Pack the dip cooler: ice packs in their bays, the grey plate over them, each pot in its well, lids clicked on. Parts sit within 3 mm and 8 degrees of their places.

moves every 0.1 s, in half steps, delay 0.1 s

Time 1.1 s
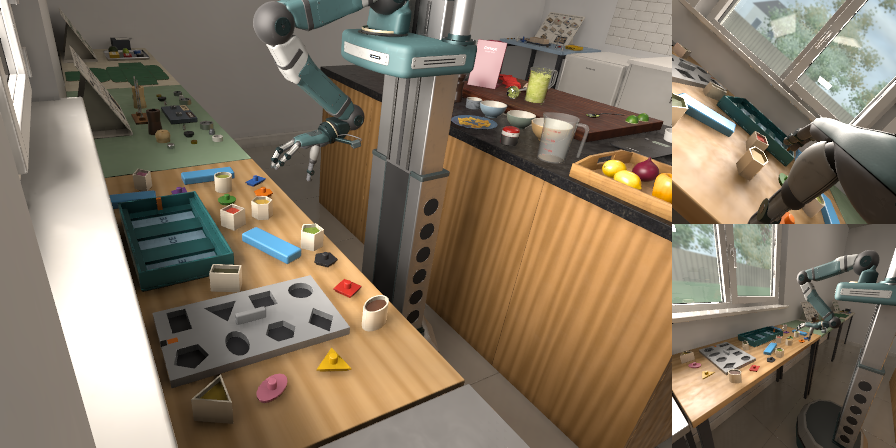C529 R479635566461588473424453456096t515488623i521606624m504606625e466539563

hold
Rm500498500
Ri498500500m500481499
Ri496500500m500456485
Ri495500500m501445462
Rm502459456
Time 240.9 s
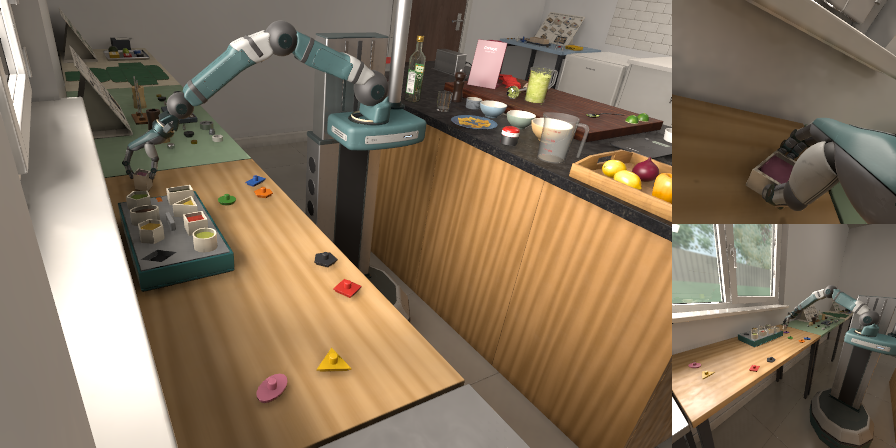C529 R365652587500596471400500503039t515519624i524573625m506573625e465557630

R506480495i499492499m500492498
R512462489500498500500
R525438476500496500500
R541424464500492500500
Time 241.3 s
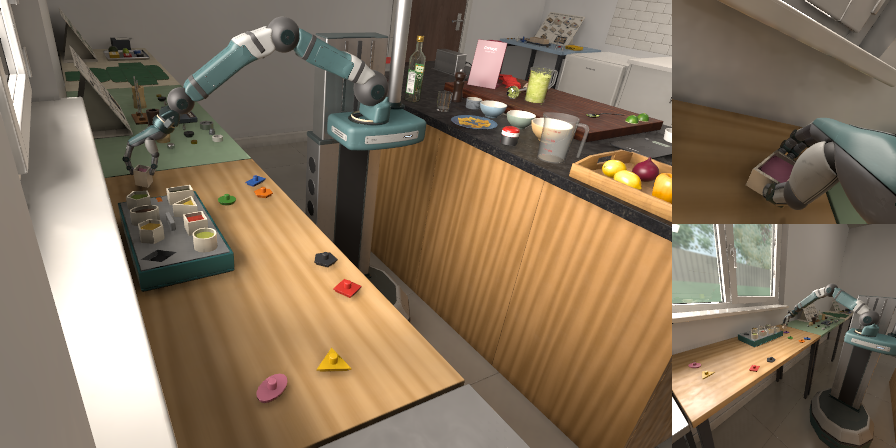C529 R367647585500596471400500502038t515520624i524573625m507573625e467554630

R549420455500490500500
R552422450500490500500
R554424449500490500500
R556424448500488500500
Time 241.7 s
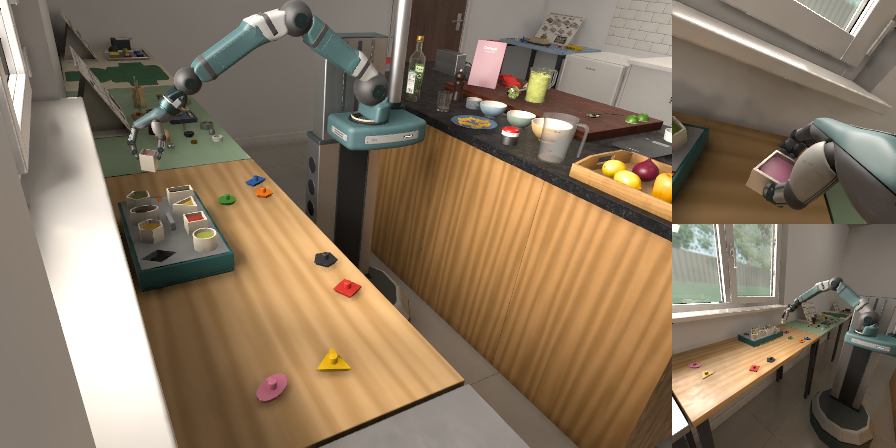C529 R377630576501596471400500495038t515520624i524572625m507573625e476543629

R556424448500488500500
R554424446502488499500
R556424445500488497500
R556424448500488500500
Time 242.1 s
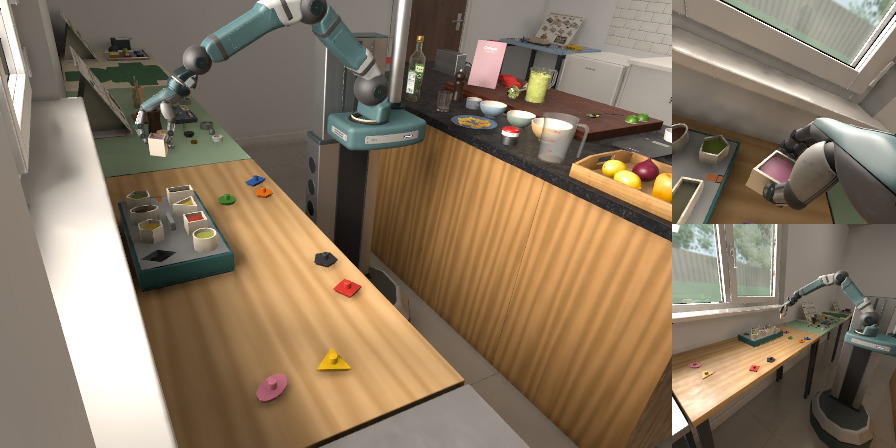C529 R388614565504596472401500486038t515520624i524572625m507573625e485534627

R554424449500488500500
R552428450500490500500
R541444458499492498500
R528464471500494500500
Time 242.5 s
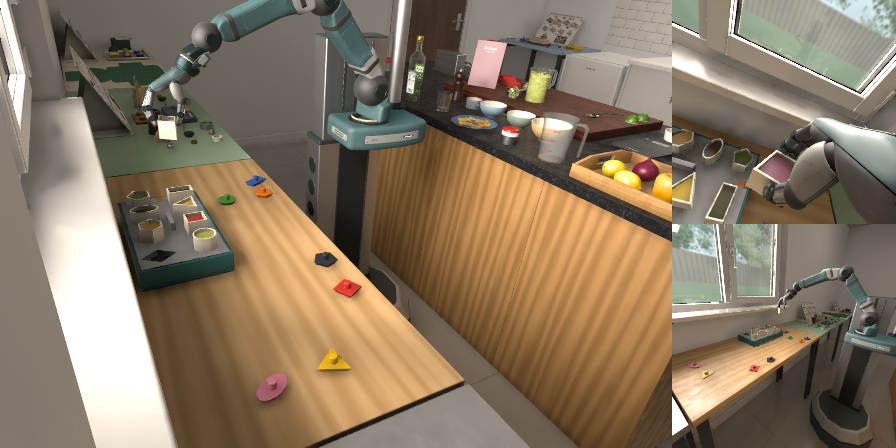C529 R399598555506596472402500478038t515520624i524572625m507573625e494528627

R513482485
hold
R502498499
hold
B499500500
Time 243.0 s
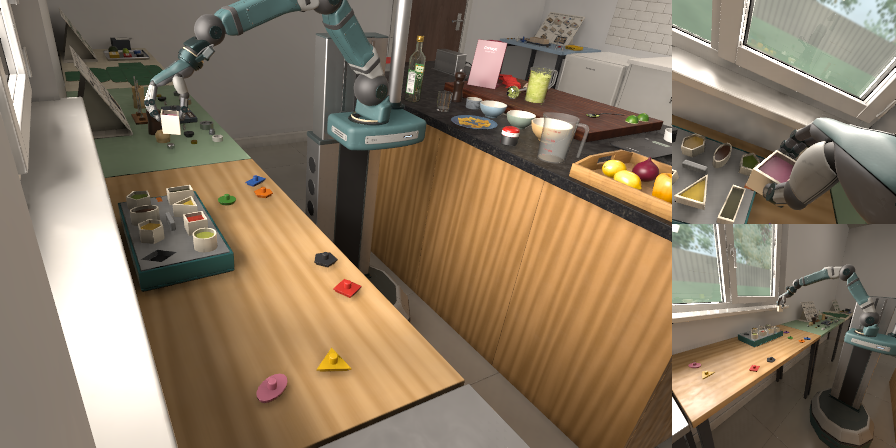C529 R402595552507596472403500476038t515520624i524572625m507573625e496526627

B494500500
B484500502
B473500503
Rt502515497 B462500504
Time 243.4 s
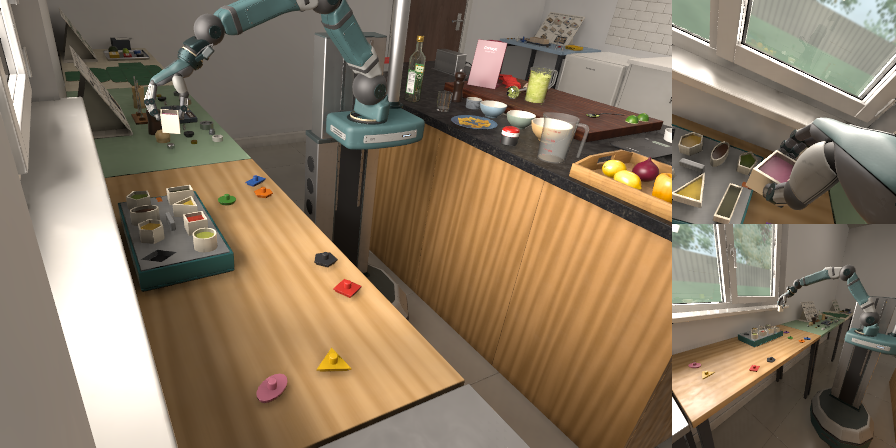C529 R400595555507596472403500475038t515520624i524572625m507573625e495526629

B452500506
B444500507
B439500508
B436499508
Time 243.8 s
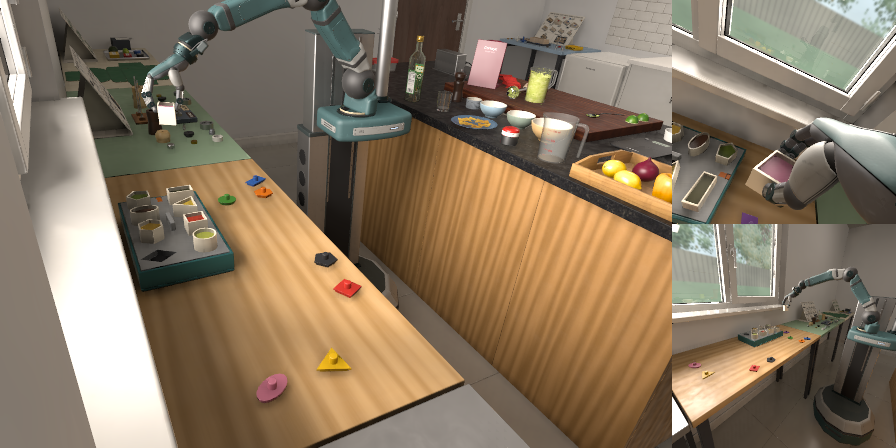C529 R393595573507596472403500474038t516520624i524572625m507573625e487526646

R502500499 B434499509
B433499507
B436500506
B441500506
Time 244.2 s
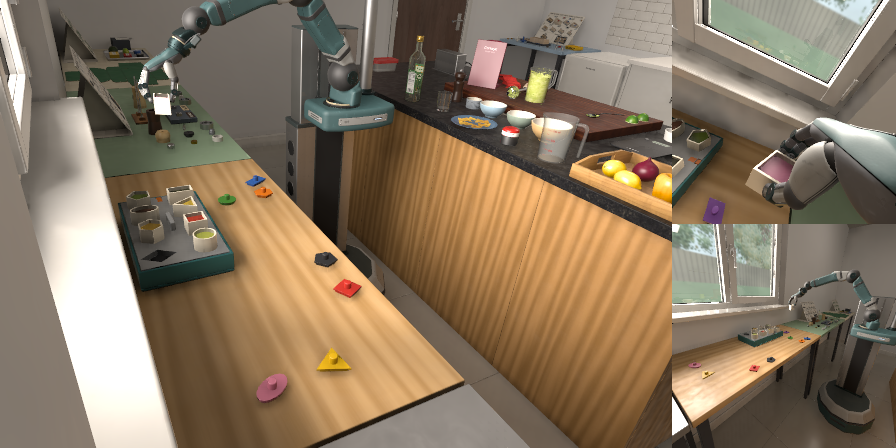C529 R383595595508596472404500471038t516520624i524572625m507573625e475526671

B448500507
B456500507
B465500504
B476500503
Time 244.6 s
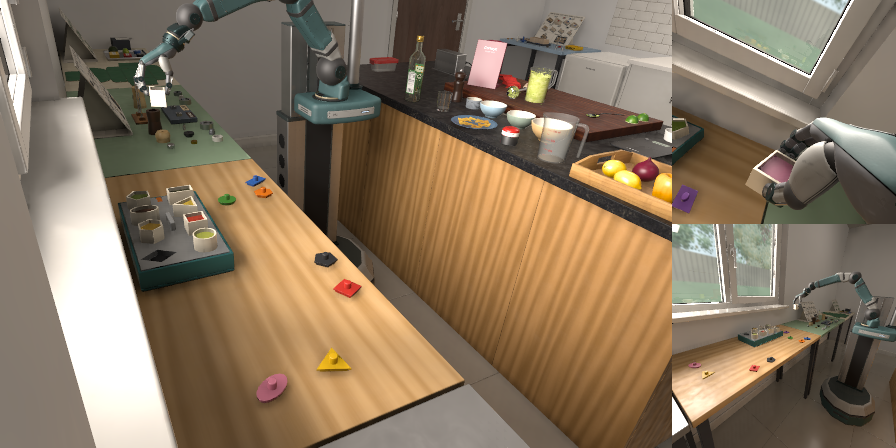C529 R375595612508596472405500470038t516520624i524572625m507573625e465526690

B488500502
hold
hold
hold
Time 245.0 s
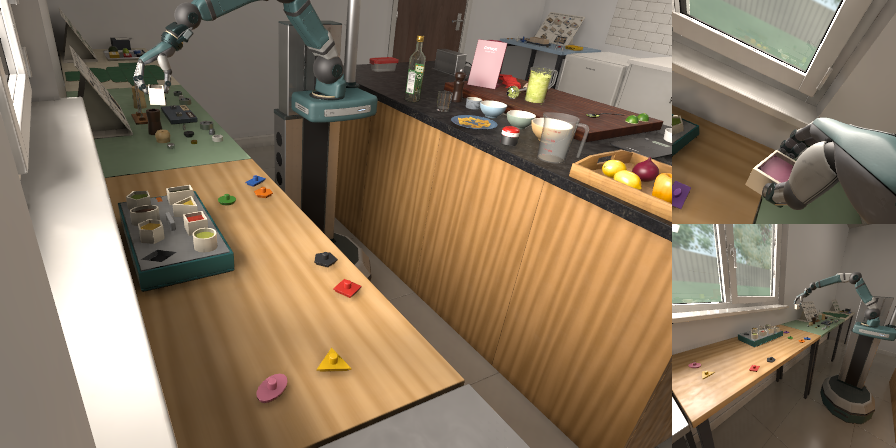C529 R374595615509596472405500469038t516520624i524572625m507573625e463526696

hold
hold
hold
R509514496500498500500
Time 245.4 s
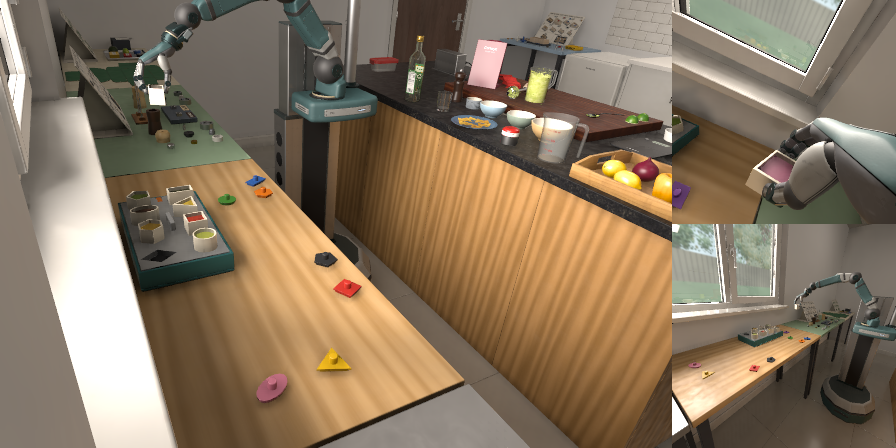C529 R373595615509596472405500469038t516520624i524572625m507573625e463526696

R517534489500496500500
R530556480500494500500
R539574473500492500500
R544584472500492500500
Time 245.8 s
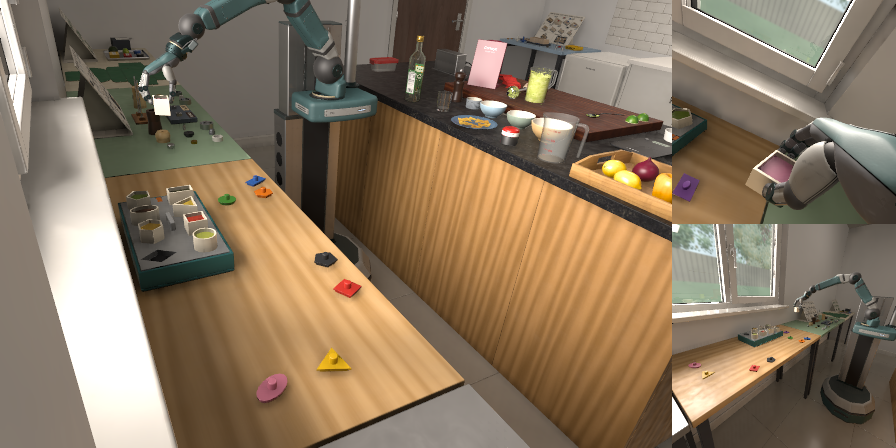C529 R378604612509596473406500466038t516520624i524572625m507573625e463527694

R545586470498490501500
R547586469498490501500
R547586469500490500500
R545586470500490500500
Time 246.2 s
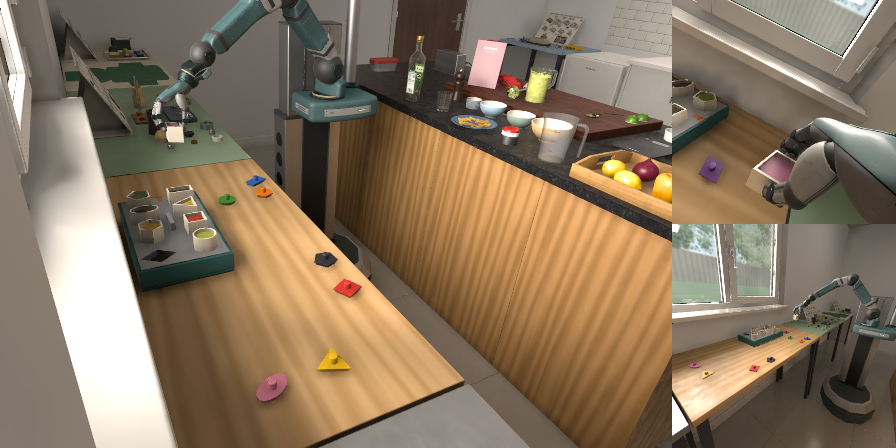C529 R388623605511596473408499460038t516520624i524572625m507573625e462530689

R544584472500492500500
R541576474500492500500
R536568478500494500500
R525554483500496500500
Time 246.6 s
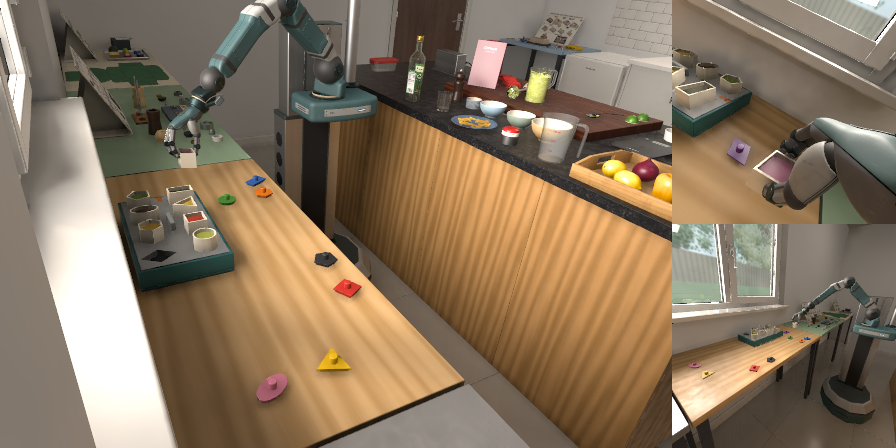C529 R396640600512596474411499454038t516520624i524572625m507573625e460536682

R516538491498496501500
R508518494
R503506498
hold
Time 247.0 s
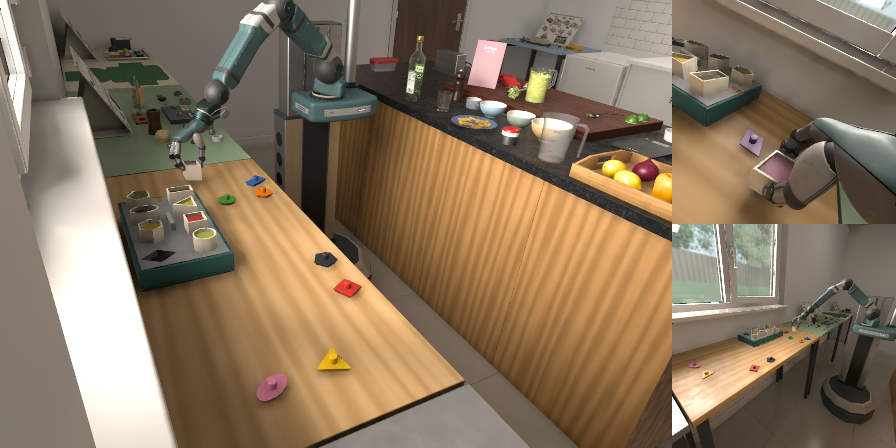C529 R399647598512596474412498452038t516520624i524572625m507573625e459540678

hold
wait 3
R500510500
R501522502
R500524500
